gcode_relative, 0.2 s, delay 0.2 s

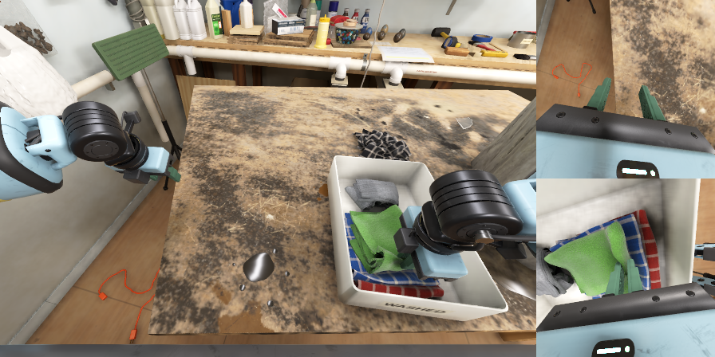R 342 -282 69, 5 -14 -99, -99 11 -7, 8. L 539 262 111, 41 -4 -91, -8 -100 0, 50. Base. Head 0 47. Camera 184 0 483, 68 0 -73, 0 -100 0

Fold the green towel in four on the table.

T1 G91 G1 X1.9 Y0.0 Z5.9 A0.0 B0.0 C0.0 S5.6
